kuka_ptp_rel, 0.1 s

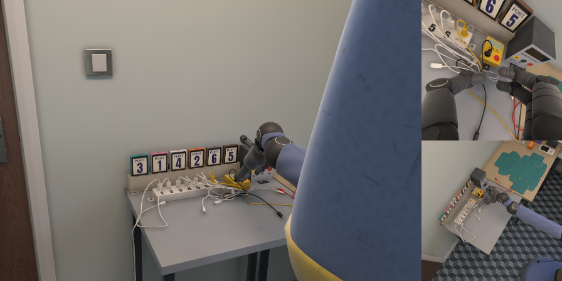R joints 5 7 16 97 18 -63 56, 780 -580 99, 54 -38 -75, -12 -92 37, 19, tips 0 -21 159, 15 20 160, -15 20 160. Torso joints 936. Base. Camera 47 349 602, 67 -67 -31, -69 -72 4

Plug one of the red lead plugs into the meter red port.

PTP_REL {A1 2.88, A2 1.43, A3 1.09, A4 -2.70, A5 -0.56, A6 -7.59, A7 -3.64}
GRIP(18.9)
